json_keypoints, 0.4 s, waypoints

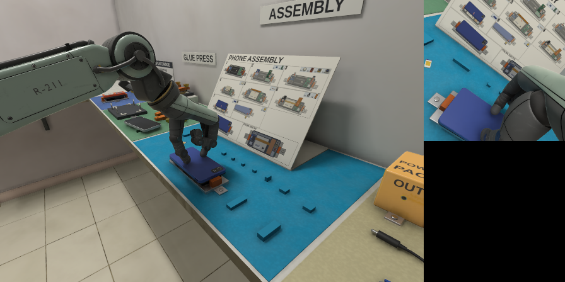R 484 188 50, 0 0 -100, 96 27 0, 15, tips 20 32 148, 21 79 149, 8 52 80, -13 49 71. Camera 374 -263 301, 29 86 -43, 94 -34 -4
{"arm": {"points": [484.6, 187.9, 170.1, 467.4, 183.4, 50.1, 500.6, 192.7, 50.0], "thumb": [20.3, 31.9, 147.5], "index": [20.6, 79.0, 148.8], "middle": [8.4, 52.0, 79.9], "ring": [-13.3, 48.9, 71.4]}}

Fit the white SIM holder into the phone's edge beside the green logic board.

{"arm": {"points": [483.4, 187.8, 172.5, 462.1, 181.9, 52.5, 504.8, 194.0, 52.5], "thumb": [19.3, 25.9, 148.5], "index": [19.6, 87.0, 149.8], "middle": [8.2, 52.0, 87.9], "ring": [-13.3, 49.0, 78.7]}}
